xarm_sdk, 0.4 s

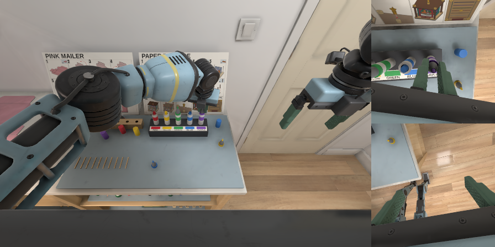R 387 -313 1097, 1 0 -100, 0 -100 0, 110. L 602 -72 935, 25 -7 -96, -26 -97 0, 17. Base. Head 0 50. Camera 136 0 1396, 64 0 -77, 0 -100 0
right.set_servo_cartesian([387.2, -312.7, 1096.7, -179.8, -0.4, 0.0])
right.set_gripper_position(850)
left.set_servo_cartesian([602.5, -72.1, 935.5, 179.8, -15.3, -15.1])
left.set_gripper_position(130)
base.move(0.0, 0.0, 0.0)
head.move(0.0, 50.1)

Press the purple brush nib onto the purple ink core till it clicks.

right.set_servo_cartesian([389.6, -313.2, 1096.0, -179.7, -0.4, 0.0])
left.set_servo_cartesian([600.8, -71.2, 940.3, 179.8, -14.7, -15.2])
left.set_gripper_position(1)
